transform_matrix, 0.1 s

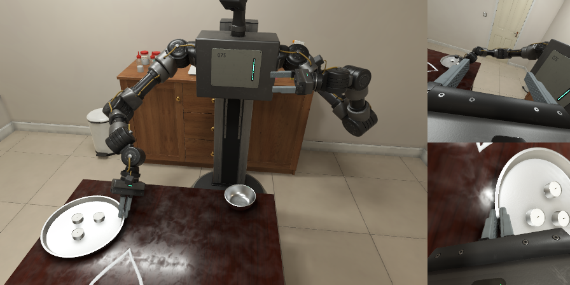R 677 -361 739, 61 -9 -79, 39 -84 39, 8. L 386 144 1152, -1 -100 -7, -100 0 7, 110. Camera 1342 17 1506, -83 -7 -55, -10 100 2
right matrix: 0.696 0.385 0.606 0.677 0.542 -0.836 -0.091 -0.361 0.472 0.392 -0.790 0.739; gripper: 0.008
left matrix: 0.073 -0.997 -0.009 0.386 -0.069 0.004 -0.998 0.144 0.995 0.073 -0.069 1.152; gripper: 0.110

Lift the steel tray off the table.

right matrix: 0.699 0.388 0.601 0.677 0.553 -0.826 -0.110 -0.363 0.454 0.409 -0.791 0.744; gripper: 0.000
left matrix: 0.074 -0.997 -0.009 0.387 -0.070 0.003 -0.998 0.143 0.995 0.074 -0.070 1.152
